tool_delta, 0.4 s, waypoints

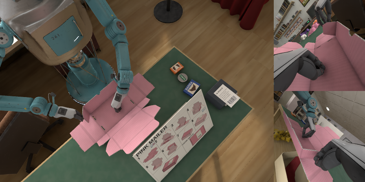R -404 1085 290, 36 93 -11, 90 -38 -23, 0, tips 13 42 122, 22 49 125, 4 50 125. L -203 1133 362, -2 100 -6, 42 6 91, 0, tips 13 -41 122, 23 -48 125, 4 -49 125. Base. Camera 1949, -8 92 37, 100 9 0

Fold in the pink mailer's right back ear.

R456517510506508535540t500474501i500526500m500521500 L501505510498501500500t500500500i501498501m500500501 B500500500
